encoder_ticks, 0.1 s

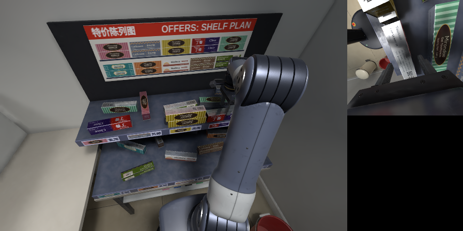R joints 25 33 73 -2 75 67, 499 -212 350, -2 -3 -100, 100 -2 -2, 69. Torso joints 579. Base. Head -10 46. Camera 20 139 840, 69 -12 -72, -17 -99 0
2330,2420,2873,2024,2900,2806,69,579,0,0,2048,1937,2569

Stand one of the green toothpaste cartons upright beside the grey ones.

2275,2441,2790,1950,2961,2901,69,579,0,0,2048,1937,2569
